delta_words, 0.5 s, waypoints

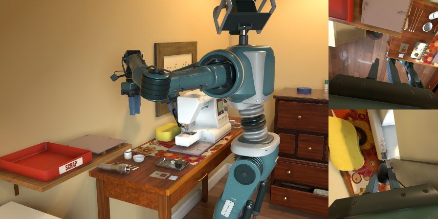R 58 430 1912, 32 95 -2, 84 -30 -46, 25. L -120 284 1293, 0 100 0, 51 0 86, 23. Base. Camera 1382, 0 21 98, 100 2 0

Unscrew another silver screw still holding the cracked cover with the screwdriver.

R right 0 tipaway 21 cw 59 tipright 1 close 25 L right 0
